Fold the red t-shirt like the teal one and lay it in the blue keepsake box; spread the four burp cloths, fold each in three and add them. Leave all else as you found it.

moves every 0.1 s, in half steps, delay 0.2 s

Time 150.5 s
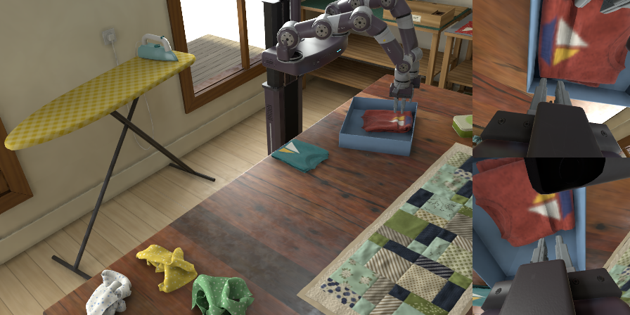C534 R659780728500600500593500464014e615668743 L681782754499600501407499537014e658665780

R433518526 L498524490
R429526527 L497526488
R429536527 L498526486
R431544527 L496528486
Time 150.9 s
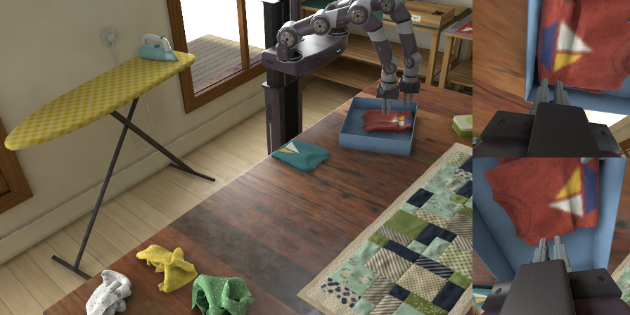C534 R646783732500600500593500464014e614664744 L681787752500600501407500537014e658670778

R442544522 L495526489
R457538517 L497522493
R474532511 L498518496
R489528505 L498516501
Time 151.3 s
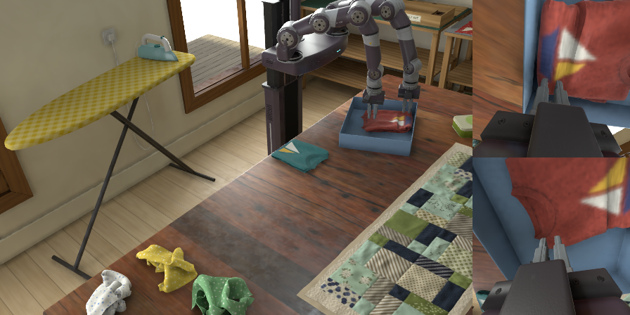C534 R633792737500600500593500464014e615668743 L680793749500600501407500537014e658676776

R495526502 L498516501
R496522502 L498514501
R496520502 L498512501
R496520502 L498510501
